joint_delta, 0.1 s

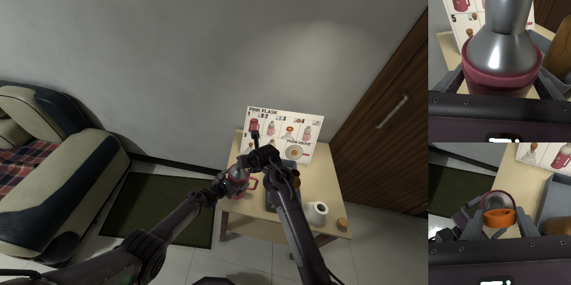R joints 7 2 -14 99 -10 -73 12, 578 -105 295, 51 12 -85, 23 -97 0, 52. L joints 23 -9 -19 30 -21 16 -13, 600 -86 139, 70 -64 -31, -68 -73 0, 105. Torso joints 915. Base. Camera 137 4 904, 67 4 -75, 5 -100 0

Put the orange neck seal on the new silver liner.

R399528527594497537501497 L498501500504499501500489 B500500500
